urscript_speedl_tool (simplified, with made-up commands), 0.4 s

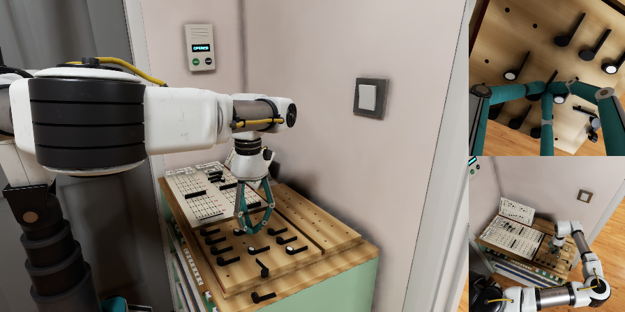R 21 404 583, 0 100 0, 39 0 -92, 0, tips 0 -8 199, 4 3 199, -4 3 199. Base. Camera 1249, -2 34 94, 100 5 0

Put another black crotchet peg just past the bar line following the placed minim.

speedl(in_tool([0.024, -0.135, -0.016, 0.00, -0.01, 1.42]), a=5)
rq_move(237)
set_thumb([0.000, 0.000, 0.000])
set_index([0.000, 0.000, 0.000])
set_middle([0.000, 0.000, 0.000])
set_base([0.000, 0.000, 0.000])
